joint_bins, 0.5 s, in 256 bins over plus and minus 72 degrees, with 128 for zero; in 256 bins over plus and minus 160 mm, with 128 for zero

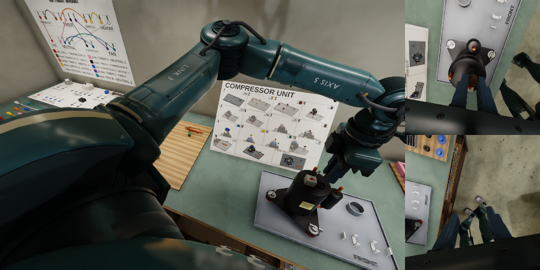R joints 115 74 -100 119 -77 100 80, 366 -329 278, -1 0 -100, -57 -82 1, 48. L joints 104 16 -106 84 -75 80 2, 489 37 204, 0 0 -100, -89 -46 0, 16. Torso joints 478. Base. Head 48 41. Camera 85 63 554, 50 56 -66, 75 -67 0

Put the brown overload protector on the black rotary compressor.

128 128 128 128 128 128 128 110 124 128 126 128 124 124 129 0 128 128 128 128 128 128
